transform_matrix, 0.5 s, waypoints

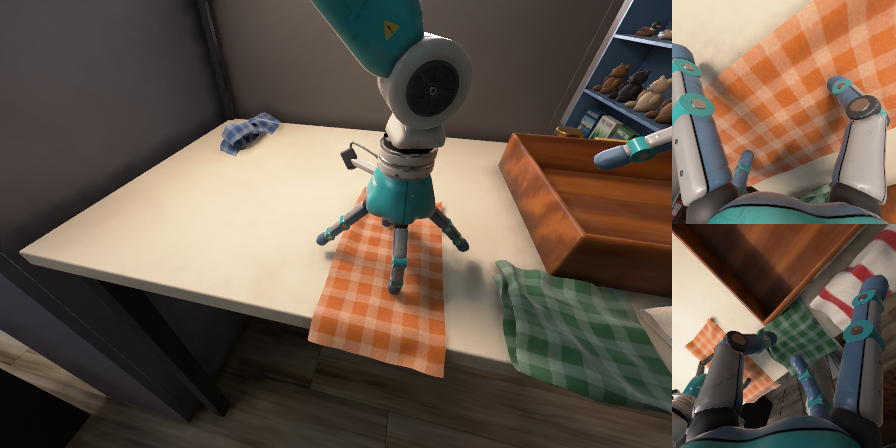R 401 -237 171, 28 0 -96, -96 2 -28, 26, tips 0 -20 123, 90 0 114, 0 20 123, -96 0 109. L 432 11 12, 0 -1 -100, 98 18 0, 113, tips 0 63 123, 96 0 109, 0 -63 123, -96 0 108. Base. Head 14 40. Camera 158 21 280, 74 19 -65, 25 -97 0
right matrix: -0.015 -0.961 0.276 0.401 -1.000 0.016 0.002 -0.237 -0.007 -0.276 -0.961 0.171; gripper: 0.026; thumb: 0.000 -0.020 0.123; index: 0.090 0.000 0.114; middle: 0.000 0.020 0.123; ring: -0.096 0.000 0.109
left matrix: -0.176 0.984 0.001 0.432 0.984 0.176 -0.008 0.011 -0.008 -0.001 -1.000 0.012; gripper: 0.113; thumb: 0.000 0.063 0.123; index: 0.096 0.000 0.109; middle: 0.000 -0.063 0.123; ring: -0.096 0.000 0.108
base: 0.000 0.000 0.000
head: 0.248 0.701

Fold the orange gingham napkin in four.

right matrix: -0.015 -0.961 0.275 0.401 -1.000 0.016 0.002 -0.237 -0.007 -0.275 -0.961 0.171; index: 0.093 0.000 0.111
left matrix: -0.184 0.983 -0.002 0.432 0.983 0.184 -0.008 0.011 -0.007 -0.003 -1.000 0.017; gripper: 0.095; thumb: 0.000 0.054 0.124; index: 0.093 0.000 0.112; middle: 0.000 -0.050 0.126; ring: -0.092 0.000 0.112
head: 0.248 0.699
